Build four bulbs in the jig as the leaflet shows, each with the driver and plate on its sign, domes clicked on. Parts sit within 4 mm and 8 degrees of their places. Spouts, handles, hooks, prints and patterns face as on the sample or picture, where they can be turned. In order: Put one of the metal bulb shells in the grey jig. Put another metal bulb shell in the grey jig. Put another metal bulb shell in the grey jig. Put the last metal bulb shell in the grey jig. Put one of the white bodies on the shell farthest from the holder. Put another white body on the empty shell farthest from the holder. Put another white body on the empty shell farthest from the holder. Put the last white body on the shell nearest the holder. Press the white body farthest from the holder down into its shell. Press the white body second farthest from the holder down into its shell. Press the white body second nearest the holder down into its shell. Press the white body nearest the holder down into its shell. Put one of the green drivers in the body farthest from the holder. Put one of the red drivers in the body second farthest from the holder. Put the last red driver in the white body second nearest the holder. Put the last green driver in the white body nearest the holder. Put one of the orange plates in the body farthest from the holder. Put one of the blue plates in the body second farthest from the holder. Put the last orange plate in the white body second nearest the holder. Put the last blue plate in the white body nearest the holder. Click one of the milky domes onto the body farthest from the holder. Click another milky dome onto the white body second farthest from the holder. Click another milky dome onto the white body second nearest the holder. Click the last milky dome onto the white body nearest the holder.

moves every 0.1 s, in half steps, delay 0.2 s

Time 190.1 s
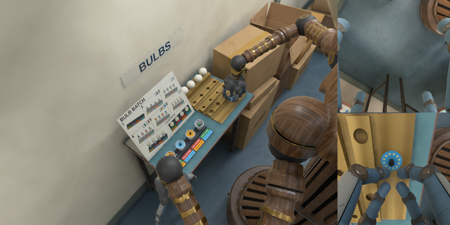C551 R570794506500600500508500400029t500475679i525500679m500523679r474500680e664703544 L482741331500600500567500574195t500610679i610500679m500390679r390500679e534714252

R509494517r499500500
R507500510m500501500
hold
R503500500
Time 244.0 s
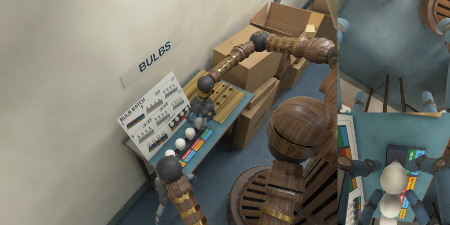C551 R514782456489599496518498402076t500454679i546500678m500550678r452501679e601709526 L482741331500600500567500574195t500610679i610500679m500390679r390500679e534714252

R506452500
R509454503m500499501e496472507
R513458507
R517460508
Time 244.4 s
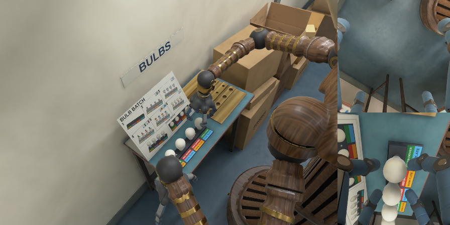C551 R514773456488599496518498402075t500453679i547500678m500547678r453500679e601705528 L482741331500600500567500574195t500610679i610500679m500390679r390500679e534714252

R522466509
R526468513
R533470515
R537474519
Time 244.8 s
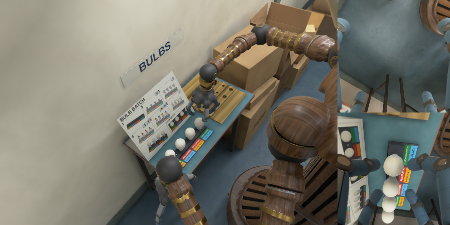C551 R517765458488599496518498402075t500453679i547500678m500547679r453500679e603700530 L482741331500600500567500574195t500610679i610500679m500390679r390500679e535714252

R534480516
R529486513
R517492508
hold
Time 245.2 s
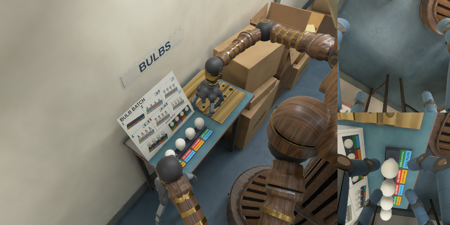C551 R524759461488599496518498402075t500453679i547500678m500547679r453500679e609698534 L482741331500600500567500574195t500610679i610500679m500390679r390500679e535714252

hold
hold
hold
hold
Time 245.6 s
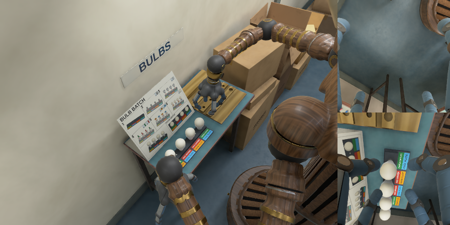C551 R526758462488599496518498402075t500453679i547500678m500547679r453500679e611698535 L482741331500600500567500574195t500610679i610500679m500390679r390500679e535714252

hold
hold
hold
hold
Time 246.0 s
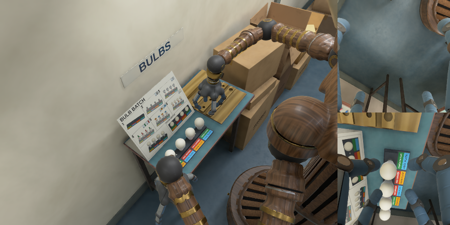C551 R526758462489599496518498402075t500453679i547500678m500547679r453500679e611698535 L482741331500600500567500574195t500610679i610500679m500390679r390500679e535714252

hold
hold
hold
hold
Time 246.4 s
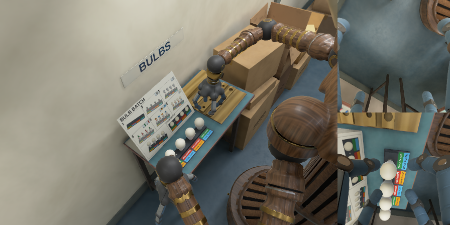C551 R526759462489599496518498402075t500453679i547500678m500547679r453500679e611698535 L482741331500600500567500574195t500610679i610500679m500390679r390500679e535714252

done
